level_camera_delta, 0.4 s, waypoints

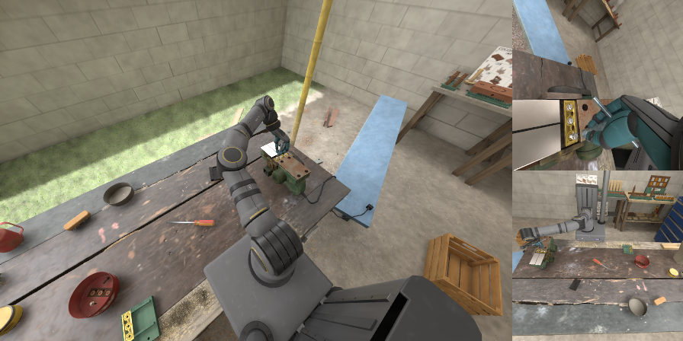R 109 568 567, -15 97 -21, 93 6 -37, 4, tips 12 32 104, 19 48 105, 5 48 105. Base. Head -38 52. Camera 1560, 0 78 62, 100 0 0

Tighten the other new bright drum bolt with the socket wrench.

R505493500493500512496t501509497i499495498m500495498 B500500500 E500500
